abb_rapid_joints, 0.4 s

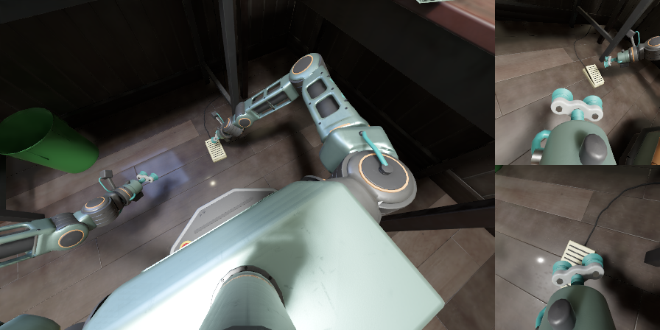R joints 82 31 53 92 13 23 107, 599 -135 126, 51 34 -79, 55 -83 0, 40. L joints 105 46 18 122 -31 18 88, 487 186 246, 56 -63 -55, -69 -72 12, 40. Torso joints 72. Camera 101 -30 849, 35 -21 -91, -51 -86 0
T_ROB_R: MoveAbsJ [82.0,30.8,53.1,91.7,12.8,22.6,106.9], vmax, fine, tool0;
T_ROB_R: g_MoveTo 40.0;
T_ROB_L: MoveAbsJ [104.8,46.0,17.7,122.2,-30.6,18.1,87.9], vmax, fine, tool0;
T_ROB_L: g_MoveTo 40.0;
Set_torso [71.9];

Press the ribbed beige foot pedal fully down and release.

T_ROB_R: MoveAbsJ [76.0,23.7,53.4,78.5,10.0,18.3,106.0], vmax, fine, tool0;
